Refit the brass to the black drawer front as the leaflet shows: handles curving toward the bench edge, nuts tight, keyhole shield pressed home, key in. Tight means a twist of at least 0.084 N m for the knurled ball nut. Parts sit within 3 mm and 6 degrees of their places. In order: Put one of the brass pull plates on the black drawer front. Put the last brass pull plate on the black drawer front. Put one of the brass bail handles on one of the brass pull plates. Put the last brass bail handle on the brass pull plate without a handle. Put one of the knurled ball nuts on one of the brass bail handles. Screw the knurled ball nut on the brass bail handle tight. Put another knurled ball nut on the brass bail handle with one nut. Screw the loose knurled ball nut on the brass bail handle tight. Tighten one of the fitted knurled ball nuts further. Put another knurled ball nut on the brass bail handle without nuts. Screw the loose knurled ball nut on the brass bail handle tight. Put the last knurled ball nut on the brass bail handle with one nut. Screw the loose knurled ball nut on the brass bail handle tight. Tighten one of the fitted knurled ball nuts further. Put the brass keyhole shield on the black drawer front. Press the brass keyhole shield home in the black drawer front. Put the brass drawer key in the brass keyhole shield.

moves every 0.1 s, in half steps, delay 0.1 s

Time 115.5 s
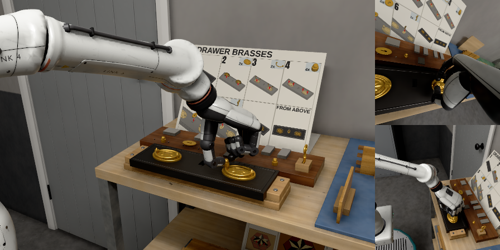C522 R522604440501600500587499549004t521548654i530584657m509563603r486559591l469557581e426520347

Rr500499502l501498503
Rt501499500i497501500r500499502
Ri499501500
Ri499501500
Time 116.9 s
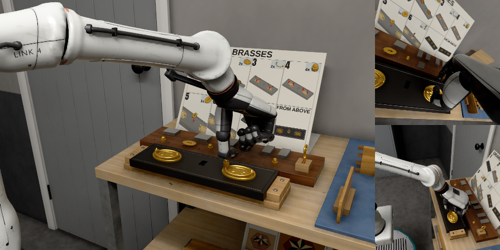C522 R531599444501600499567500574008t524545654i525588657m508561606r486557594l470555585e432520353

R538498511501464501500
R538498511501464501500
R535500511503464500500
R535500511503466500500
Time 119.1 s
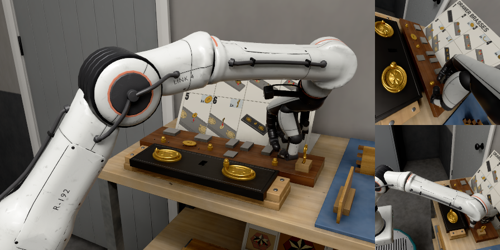C522 R557605453500600500483500599008t524545654i525588657m508561606r486557594l470555585e476537374

R484526512
R487534509
R494528503
R499518499
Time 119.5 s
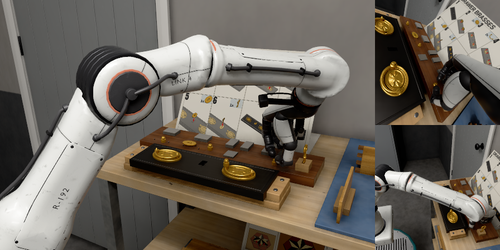C522 R554611455500600500483500599008t524545654i525588657m508561606r486557594l470555585e475536375

R499504499
hold
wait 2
R499500499
R499502499
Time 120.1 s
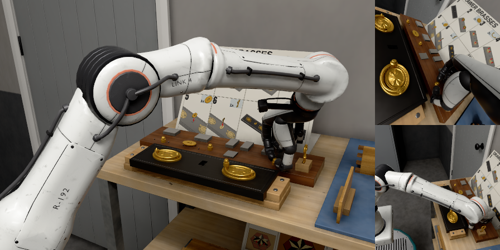C522 R555612455500600500483500599008t524545654i525588657m508561606r486557594l470555585e475536375

R499504499
R499498499
hold
hold
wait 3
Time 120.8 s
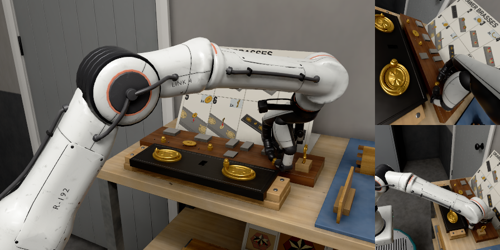C522 R555612455500600500483500599008t524546654i525587657m508561606r486557594l470555585e475536375

Rt500503500i500498500
Rt500505500i500495500
hold
Rt500503500i500495500
Rt500502500i501495500
Rt500502500i501494499
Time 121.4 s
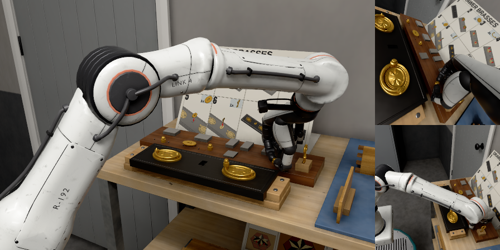C522 R555612455500600500483500599000t524550654i525583657m509561605r486557594l470555585e475536375

Rt500499500i500498499m500501500
Rt500502499i500497498m500501497r500501497l500501497
Rt500503498m500500495r500500496l501501496
Rt501504498i501496498m500500495r500500496
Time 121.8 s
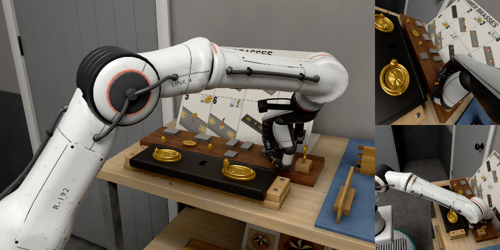C522 R555612455500600500483500599000t524550655i526581657m509562603r486558592l469556583e475536375

Rm500500495r500500496l501501496
Rm500500496r500500496
Rt500504499m500500496r500501496l500501497
R499496499m500500496r500501496l500501497
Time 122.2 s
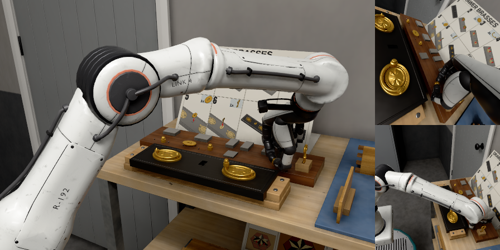C522 R555612455500600500483500599000t525551654i526580657m509562597r486557587l470557578e475536375

R499480499
R497462497m500501497r499501497l500501497
R491448490500502500500
R481444479500504500500m500501498r500502498
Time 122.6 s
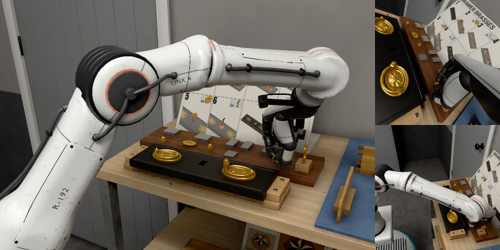C522 R554607454500600500483500599000t524551654i526580657m509563593r486558583l469559574e474535374

R461460457500508500500
R442484434500512500500
R434496425500514500500
R438498427500514500500
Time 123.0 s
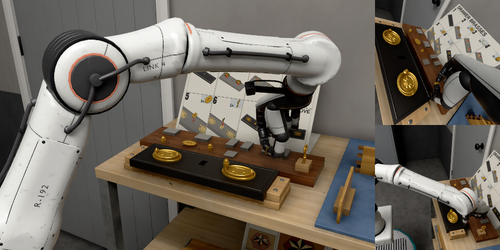C522 R545601444501600501491499600000t524551654i526580657m509563591r486560581l469559574e458526364

R451506444499510501500
R472512469497506503500
R488510487497502503500
hold
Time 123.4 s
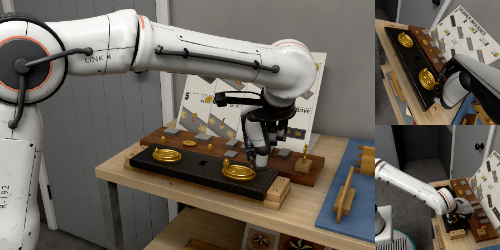C522 R536603434501600501498499600000t524551654i526580657m509563591r486560581l469559574e449522359

R500500500
R500500500
hold
hold
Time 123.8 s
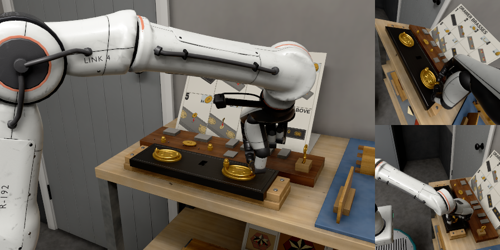C522 R536603433500600500497500600000t524551654i526580657m509563591r486560581l469559574e449522359

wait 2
R499502499
R499504499
R500504500
R500502500
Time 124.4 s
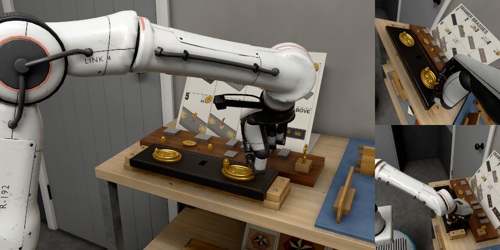C522 R536604433500600500497500600000t524551654i526580657m509563591r486560581l469559574e450523359

R499502499
R499502499
R499504499
hold
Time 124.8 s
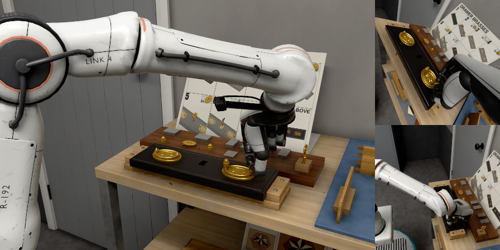C522 R536605434500600500497500600000t524551654i526580657m509563591r486560581l469559574e450523359

hold
Rt501503498i500498499
Rt500501500i500499500
Rt500499500i500501500
Rt500498500
Rt500498500i500502500
Rt500497500i500502500
Ri500502500
Rt500499500i499502499m500499504r500499503l500499502
Ri499502500m500499508l501497504
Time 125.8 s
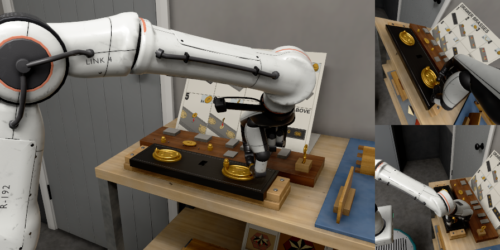C522 R536605433500600500497500600005t524547654i526584657m509563591r486560581l469559574e450523359

R500494500m500500509r500498509l501497505
R499488501m500500503l501497505
R497490500m500500503r500499506l501498504
Rm500500503l500500502
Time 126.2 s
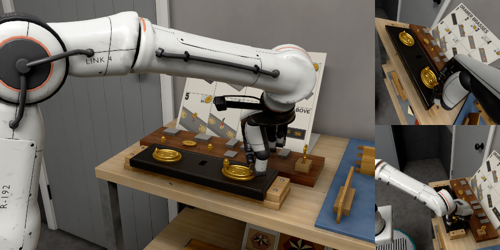C522 R536603434500600500497500600005t524547654i525586657m509562599r486557590l470555580e449522359

Rr500500503l500500502
Rm500500503
Rt500502501i500497500m500500503l500501503
Rt500505501i500494500m500500503
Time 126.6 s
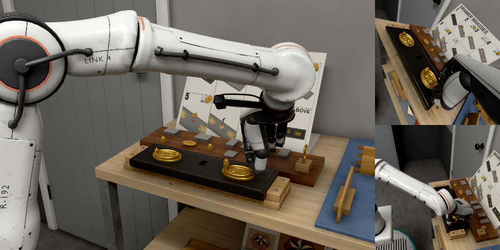C522 R536603434500600500497500600005t524547654i525586657m509562603r486557594l470554583e449522359

Ri501494499
Rt500504500i501494500l501500500
Rt501498500i501495500
Rt500500499i500499499
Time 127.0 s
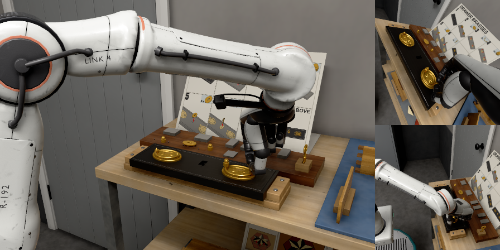C522 R536603434500600500497500600000t524551655i526580657m509562605r486557594l470555585e449522359

R499500499499500499500t500502498i500498498m500500498r499500498l500500499
Rt500504498i500497498m500499495r499500496l501500496
Rr500500496
Rt501504499i501496498m500500495r500500496l501501496
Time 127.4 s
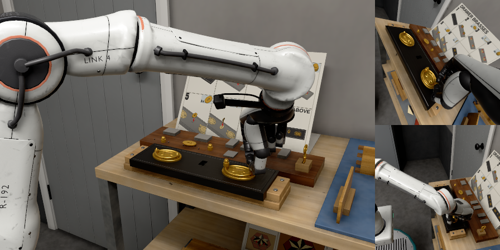C522 R536603434501600500497500600000t524551654i526579657m509561602r486557591l470555582e449522359

Rm500500495r500500496l501501496
Rm500500496r500501496
Rm500500496r500501496l500501497
hold
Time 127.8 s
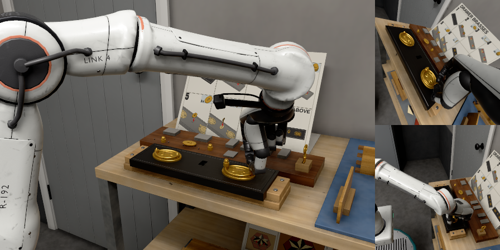C522 R536603434501600500497500600000t524552655i526580657m509561596r486557586l470557577e449522359

Rm500501497r499501497l500501498
hold
Rm500502498r500502498l500501498
hold
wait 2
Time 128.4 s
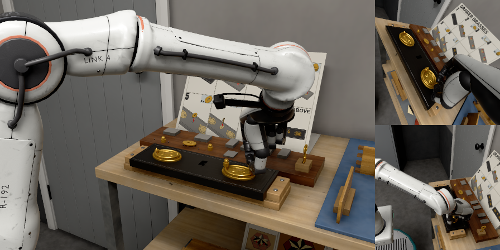C522 R536603434501600500497500600000t524552655i526580657m509564592r486560582l469558574e449522359

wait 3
Rt500502499i500499499m500500502r500500501l500500501
Rt500496500i501504500m500500503r500499503l500499502
Rt499495500m500500504r500499504l501499503
R500498500t495497500i505503500m500500504r500499504l501499503
Rt490501500i508499500m500500503r500500503l501500503
Rt489505500i510496500m500500503r500500502
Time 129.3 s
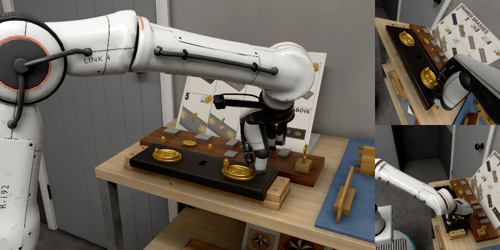C522 R536603434501600500497500600004t521548654i530583657m509563597r486558587l469557578e449522359

Rt493506500i507494500r500500502
Rt498506500i502494500m500500502l500500501
Rt503506499i497494499r500500502
Rt505506499i495494498m500500501l500500501
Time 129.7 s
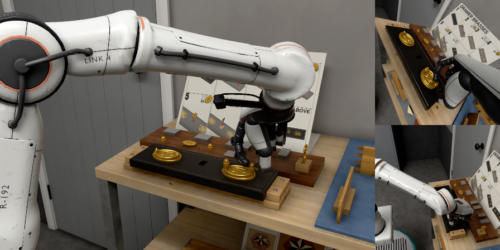C522 R536603434501600500497500600000t512555655i538576657m509563600r486558589l469557579e449522359

Rt505504499m500500501
Rt505503499i497497498l501500501
Rt506503499i497497498r500500501
Rt507502498i496497497m500500501
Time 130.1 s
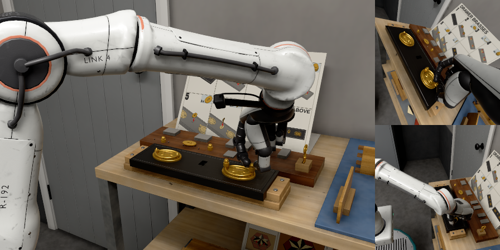C522 R536603434501600500497500600000t514555655i535577658m509563601r486559590l470557581e449522359

Rt507502498i495497497
Rt508503498i495497497
Rt508504498i496497498
Ri497496498
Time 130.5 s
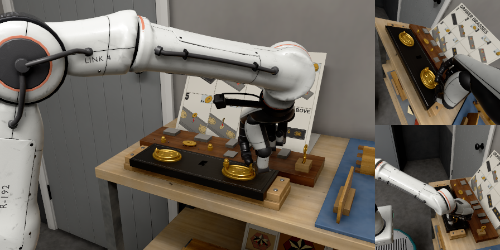C522 R536603434501600500497500600000t520552656i529579657m509563601r486559591l470557581e449522359

Rt506505497i498496498l500500501
Rt503499499i498501500
Rt502496499i499504500
Rt501495499i499505500
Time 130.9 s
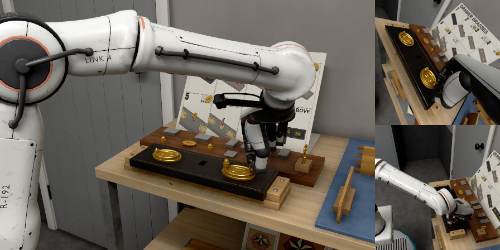C522 R536603434501600500497500600000t525551655i526580657m509563601r486559591l470557582e449522359

Rt497497500i502504500
Rt492500500i508500500
Rt488504500i511496500
Rt489506500i510494500
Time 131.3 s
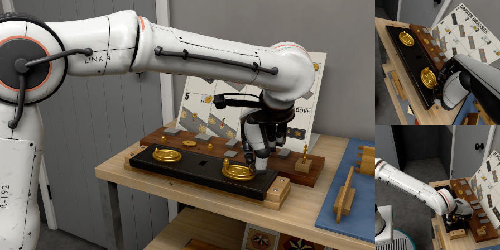C522 R536603434501600500497500600004t519548655i531583657m509563601r486559591l470557582e449522359

Rt495506500i504494500
Rt501506500i499494499
Rt505507499i496494498
Rt506505499i496495498
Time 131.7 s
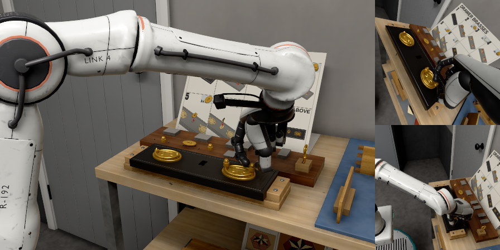C522 R536603434501600500497500600000t513556655i537575657m509563601r486559591l470557582e449522359

Rt505503499
Ri496497498
Rt506502498
Rt507502498i495497498
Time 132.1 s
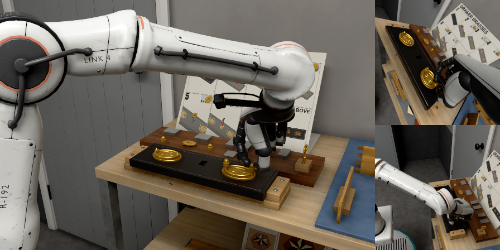C522 R536603434501600500497500600000t515555656i534577658m509563601r486559591l470557582e449522359

Rt508503497i495497497
Rt507504497i495497497
Rt507504497i496497497
Rt507505497
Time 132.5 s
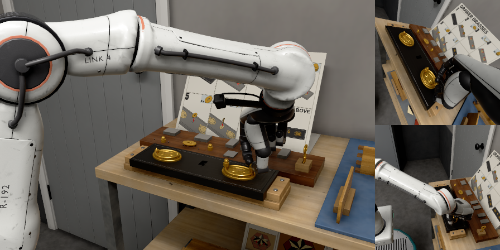C522 R536603434501600500497500600000t520552655i528579657m509563601r486559591l470557582e449522359

Rt504500499i499500500
Rt503498499i500503500
Rt501495499i499505500
Rt499496500i501504500
